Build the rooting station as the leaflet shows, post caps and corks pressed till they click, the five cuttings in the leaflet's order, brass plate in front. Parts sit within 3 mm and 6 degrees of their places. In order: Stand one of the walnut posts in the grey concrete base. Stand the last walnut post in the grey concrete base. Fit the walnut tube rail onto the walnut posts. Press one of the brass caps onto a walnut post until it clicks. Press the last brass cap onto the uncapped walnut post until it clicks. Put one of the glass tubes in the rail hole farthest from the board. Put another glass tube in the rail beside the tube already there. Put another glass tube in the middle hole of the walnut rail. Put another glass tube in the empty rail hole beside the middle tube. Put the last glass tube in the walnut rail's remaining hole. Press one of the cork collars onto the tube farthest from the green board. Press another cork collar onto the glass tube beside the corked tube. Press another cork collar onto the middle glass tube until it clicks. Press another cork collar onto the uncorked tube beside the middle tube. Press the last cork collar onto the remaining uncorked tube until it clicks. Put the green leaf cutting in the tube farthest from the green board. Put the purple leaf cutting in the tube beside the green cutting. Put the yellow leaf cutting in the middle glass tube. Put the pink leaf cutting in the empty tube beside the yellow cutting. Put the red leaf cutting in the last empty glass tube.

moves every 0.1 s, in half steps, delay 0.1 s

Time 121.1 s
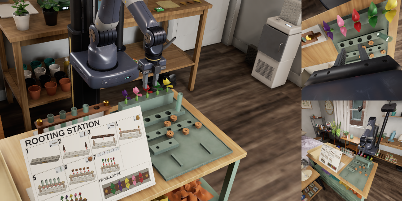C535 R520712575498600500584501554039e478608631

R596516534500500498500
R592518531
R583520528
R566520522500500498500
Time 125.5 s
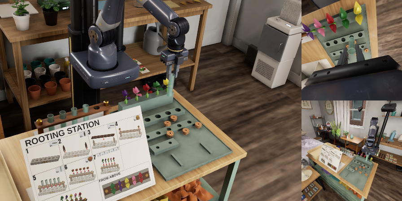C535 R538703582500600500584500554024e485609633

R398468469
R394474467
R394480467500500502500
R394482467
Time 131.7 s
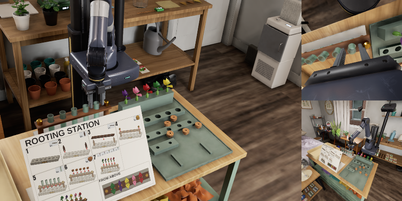C535 R463730559498600501584501555042e461612617

R510450502500500500500
R527456506
R548468507
R572484509
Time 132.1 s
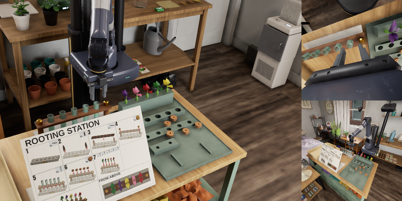C535 R466720559498600501584501554042e461609623

R591498513
R599512515
R602520517500500498500
R602524517
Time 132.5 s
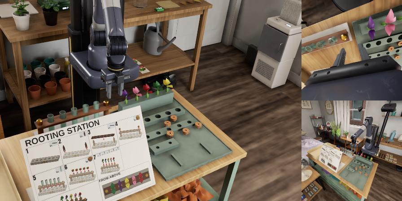C535 R484719562497600501584501554042e468609624

R599526515497500496500
R602530517
R602532517
R601532515
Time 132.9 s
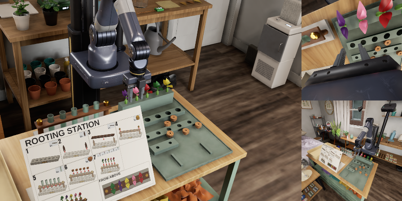C535 R506725565499600500584501554042e477612621

R599532515
R597534516499500496500
R597536516
R589536513
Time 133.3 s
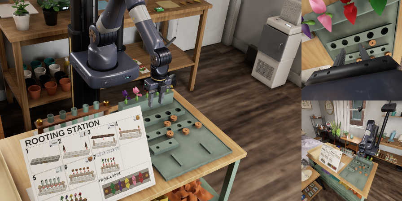C535 R528732568499600500584501554042e490617617

R577534513498500498500
R558532509
R542530508
R523528503
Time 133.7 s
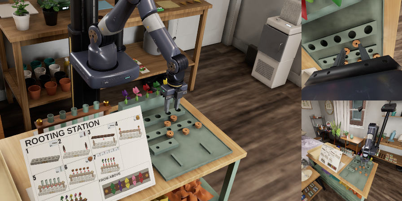C535 R545739571500600499584501554042e501625615

R509524503
R500512502
R498502500
hold
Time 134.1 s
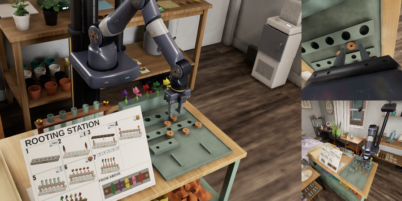C535 R548745571500600499584501554042e505628613

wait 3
R496498501
hold
R496498501
hold
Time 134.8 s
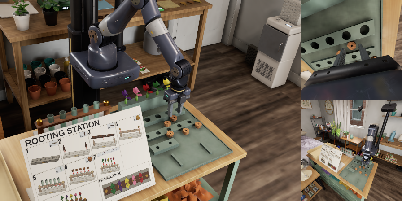C535 R548744571500600499584500554042e504628613

hold
R498500500
R498508502
R497518505
R496524503
R498526500
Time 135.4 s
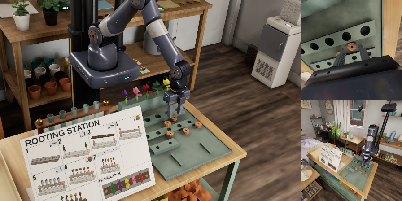C535 R548747572500600499584500554042e505629613

R498524500500502502500
R498516502
R498508502500500500500
R498502500
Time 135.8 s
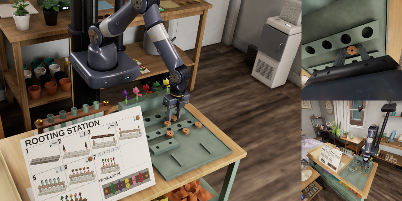C535 R548752572499600499585501553042e507631611

hold
hold
R498498500500500500460
R498498500500500500460
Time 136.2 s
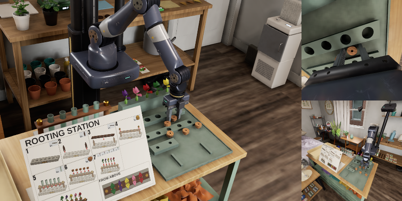C535 R548752572499600499584501554040e507632611

R498498500500500500464
hold
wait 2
R498482500
R496460501
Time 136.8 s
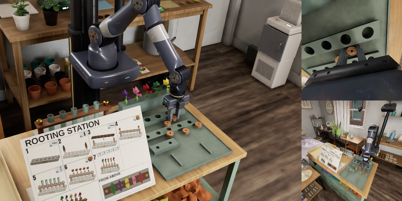C535 R548752572499600499584501554029e507632611

R488440498
R475428494
R454426487
R435432482502500500500
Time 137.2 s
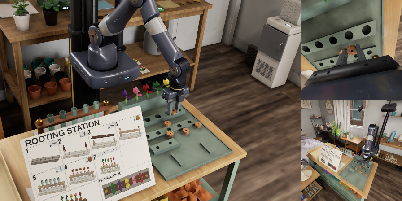C535 R545741571500600499584501554029e502625614

R417444474
R404454470
R398464469
R394474467
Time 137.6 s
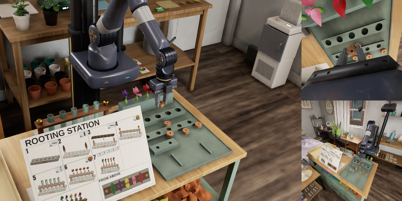C535 R528728566500600500584500554029e489617617

R392480468
R392484466
R394486465500500502500
R392488466
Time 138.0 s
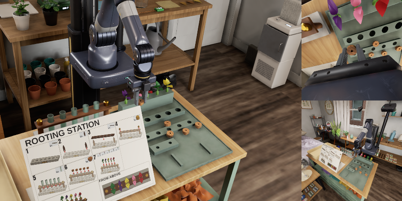C535 R506724558500600500584500554029e477613618

R392488468
R392486468500498502500
R392486466
R392488466
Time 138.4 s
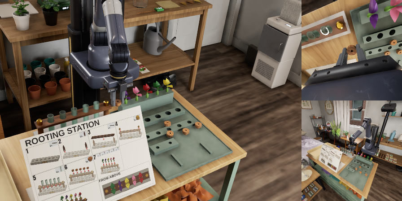C535 R482721551500600501584500554029e468613616

R392488468
R394488467
R394488467
R392490468502500502500
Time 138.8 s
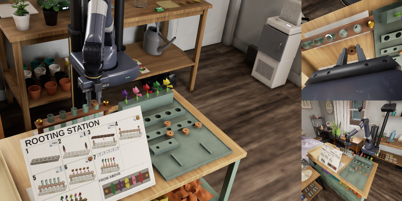C535 R459718544499600501584500554029e459614613

R394492467
R396494469
R405496472
R419502476
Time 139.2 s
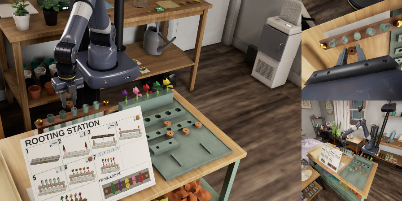C535 R436716537499600502584499554029e449618607

R437508481
R455514486
R477520493
R492524499
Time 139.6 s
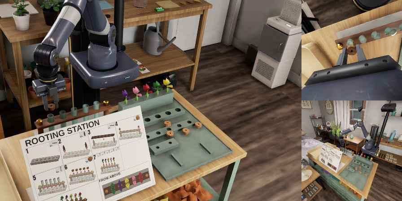C535 R422718532499600502584500554029e443622602

R498516502
hold
R500498502
hold
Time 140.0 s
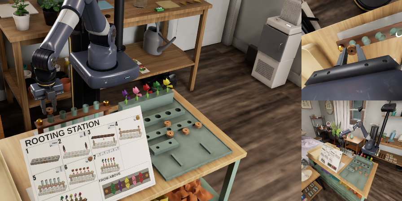C535 R421722532499600502584500554029e442623601

hold
hold
R502498502
hold
R502500502
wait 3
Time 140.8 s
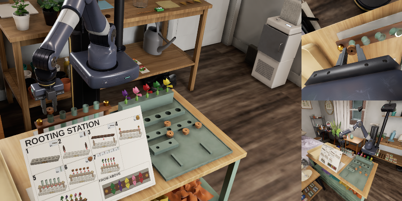C535 R421722532499600502584500554029e442623601

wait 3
R500502502
R500506502
R500508502
R500510502498500502500
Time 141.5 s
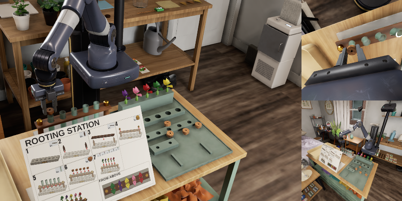C535 R421723532499600502584500554029e442624601

R500510502
R500508502
R498510502
R498510502
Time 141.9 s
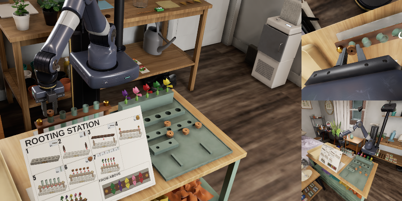C535 R421725532498600502584501554029e442624600

R500510502
R500510502
R500508502
hold
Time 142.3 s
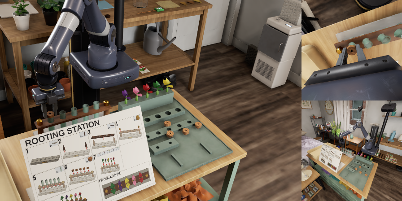C535 R421727532498600501584501554029e442625600

hold
R500500500500500500500
hold
hold
R500500502
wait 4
R500498500500500500514
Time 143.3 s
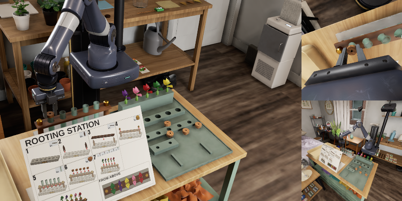C535 R421727532498600501584501554029e442625600

R500498500500500500513
hold
R500500502
R500496502
R501484504
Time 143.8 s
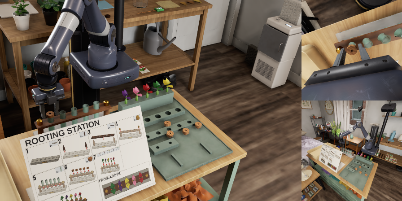C535 R421727532498600501584501554042e442625600

R501466504
R503440504
R509422503
R523420503
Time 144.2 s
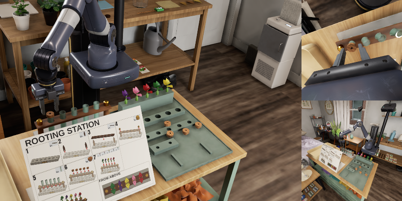C535 R421720532498600501584501554042e443622603

R537432505502500500500
R554444508
R570460510
R589480513
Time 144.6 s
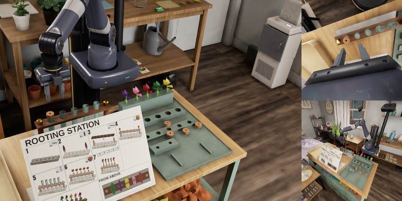C535 R429705533498600502584501554042e447617608

R599494513500500498500
R605508515
R605520515
R605526515
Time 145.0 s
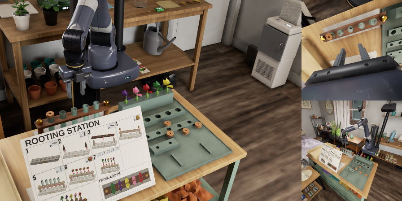C535 R449703536498600502584501554042e455614612

R603528515
R603530515
R601532515500500498500
R603532515
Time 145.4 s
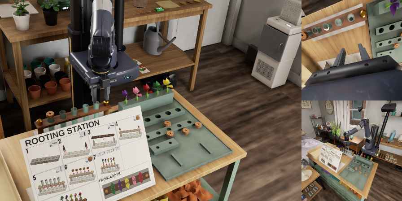C535 R472709539498600501584501554042e464614612

R603530515498500498500
R603532515
R601532515
R601532515500500498500
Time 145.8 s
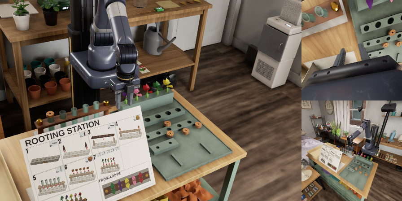C535 R495717542498600500584501554042e473617610

R603530515499500496500
R601530513
R601532515
R601532515
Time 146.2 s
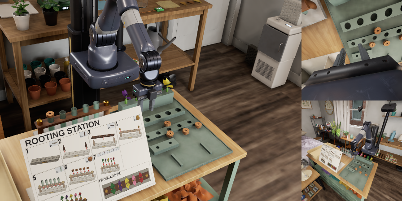C535 R517724544500600500584500554042e484621607

R601532515
R601534515
R597534514
R589536513498500498500
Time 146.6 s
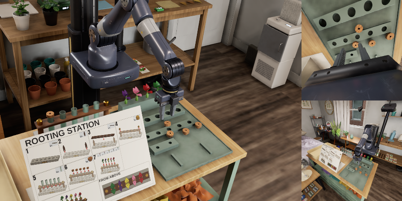C535 R540731547500600500584500554042e497629605

R579536512
R562534511500500498500
R544530508
R523528505
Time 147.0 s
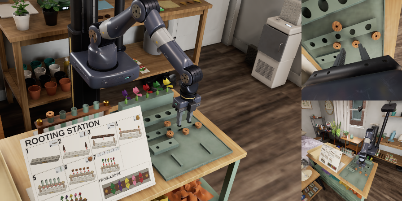C535 R557739550500600499584500554042e508639603

R507524503
R500512500
hold
hold
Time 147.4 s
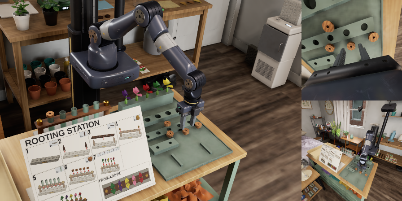C535 R561744550500600499584500554042e511642602

hold
hold
R496498501
R494498499
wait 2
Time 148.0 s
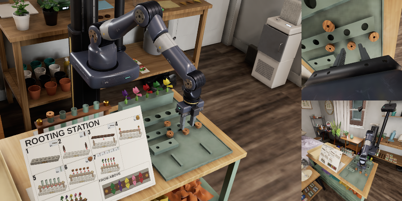C535 R560744550501600499584500554042e511642602

R498500502
R496508501
R496518499
R495526497500500502500
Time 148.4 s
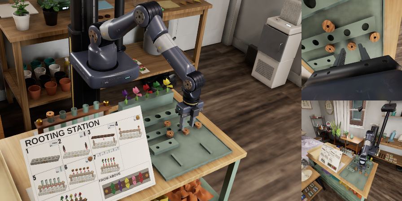C535 R560746550500600499584500554042e511643602

R496526499
R498522500
R498516502
hold
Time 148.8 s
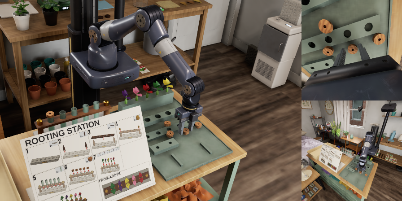C535 R560751549499600500584501554042e512646600

hold
R498498500
hold
R498500500500500500460
R498498500500500500460
R498498500500500500460
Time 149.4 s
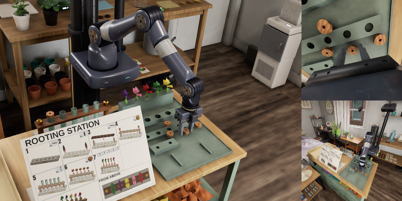C535 R560752550500600499584501554042e512646600

R498498500500500500467
hold
hold
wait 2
R498482500
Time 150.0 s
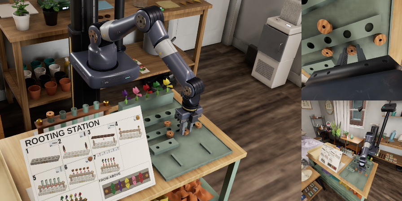C535 R560752549499600500584501554028e512647600

R496462501
R488440500
R476428500
R457428496
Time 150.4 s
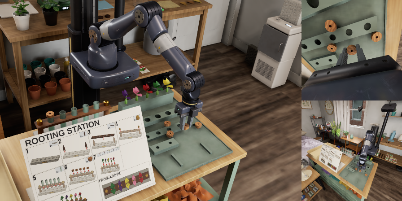C535 R558743549499600499584501554028e510642602

R439434495
R418444494
R404452492
R396462491
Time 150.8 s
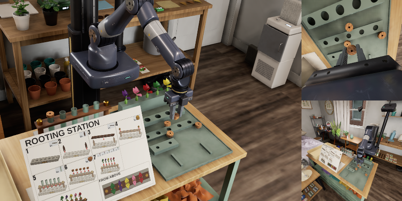C535 R544730548500600499584501554028e500631605

R392470492
R392478492502500502500
R389482490
R389486490
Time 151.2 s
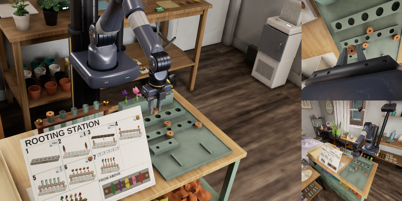C535 R521724546500600501584500554028e487622608

R390486492
R390486492
R389486490
R392486492502500502500
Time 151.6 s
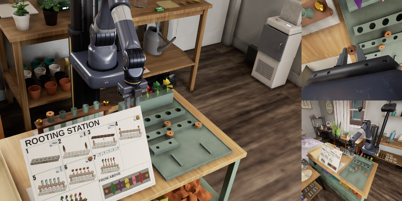C535 R497721544500600501584500554028e476617610

R390484492
R392486492
R389486490
R389488490
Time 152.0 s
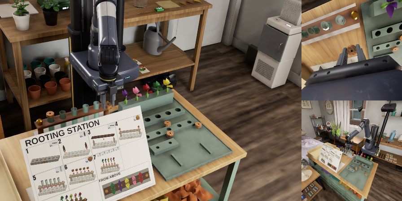C535 R473718542499600502584500554028e466615611

R392490492
R392492492502500502500
R394494494
R404496492
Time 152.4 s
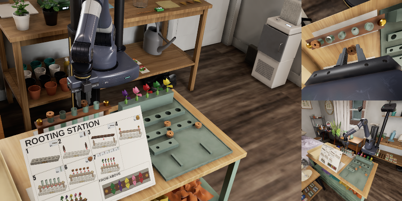C535 R450716540499600503584499554028e456615611

R418500494
R437508495
R455514499
R476520500
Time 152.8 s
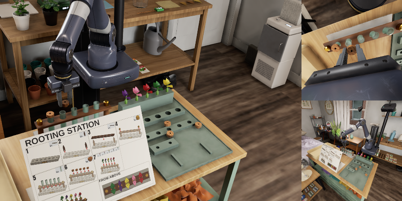C535 R434717539499600503584499554028e449617608

R492522499
R498516500
hold
R500498502
